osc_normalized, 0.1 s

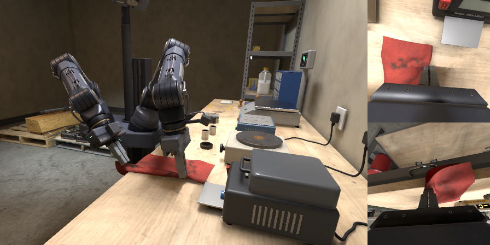R 525 325 29, 8 65 -76, -99 12 0, 2. L 525 518 25, -1 21 -98, 100 4 -1, 2. Camera 1036 672 321, -92 -28 -27, -30 95 3

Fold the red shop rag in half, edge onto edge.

[0.041, -0.001, -0.007, 0.007, -0.006, 0.006, 0.91, 0.038, -0.002, -0.003, 0.000, 0.003, -0.016, 0.90]
